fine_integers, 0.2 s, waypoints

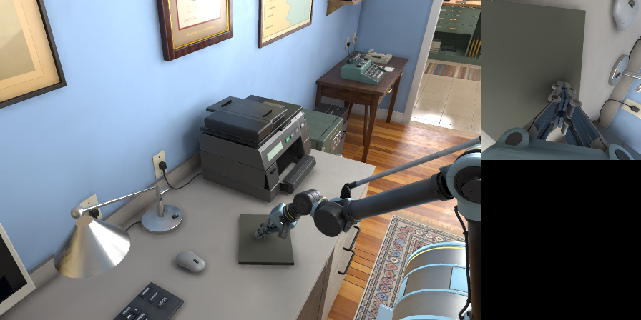R 134 -722 34, 9 -64 -77, 11 -76 64, 0. Camera 1002 -269 961, -72 -45 -53, -52 85 -1
13357,-72159,3364,24384,1705,621,0

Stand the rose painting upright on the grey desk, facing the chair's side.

13354,-72232,2956,24394,1701,619,0
